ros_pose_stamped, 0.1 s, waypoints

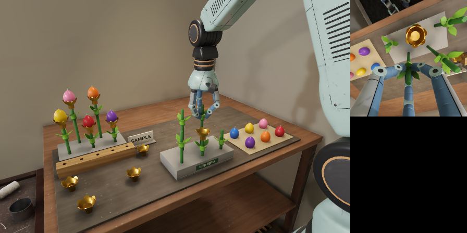R 376 -168 160, 0 0 -100, 96 30 0, 11, tips 0 -14 146, 12 7 146, -11 6 146. Base. Camera 31 407 452, 57 -71 -41, -79 -62 -2
pose: {position: {x: 0.3761, y: -0.1676, z: 0.1599}, orientation: {x: 0.593, y: 0.805, z: 0.000, w: 0.002}}
gripper: {position: 0.0109}
thumb: {thumb_x: 0.0000, thumb_y: -0.0139, thumb_z: 0.1458}
index: {index_x: 0.0121, index_y: 0.0065, index_z: 0.1456}
middle: {middle_x: -0.0110, middle_y: 0.0064, middle_z: 0.1459}
base: {forward: 0.0000, left: 0.0000, turn_left: 0.000}

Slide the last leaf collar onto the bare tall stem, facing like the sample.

pose: {position: {x: 0.3762, y: -0.1676, z: 0.1606}, orientation: {x: 0.599, y: 0.801, z: 0.001, w: 0.002}}
gripper: {position: 0.0000}
thumb: {thumb_x: 0.0000, thumb_y: -0.0049, thumb_z: 0.1418}
index: {index_x: 0.0021, index_y: -0.0005, index_z: 0.1407}
middle: {middle_x: 0.0000, middle_y: -0.0006, middle_z: 0.1399}
base: {forward: -0.0004, left: 0.0001, turn_left: 0.000}
